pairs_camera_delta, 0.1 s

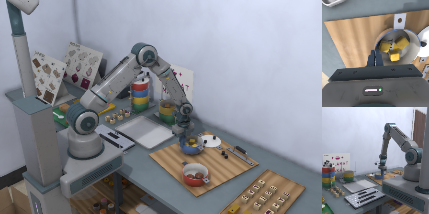R 114 197 1800, -1 88 47, 82 -26 51, 2. Base. Camera 1091, 1 -88 -47

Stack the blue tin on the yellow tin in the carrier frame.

position x=+0 y=-36 z=-19 rotation rx=+0.4 ry=+0.1 rz=-0.1 grip=-2 | base forward=+0 left=+0 turn_left=+0.0
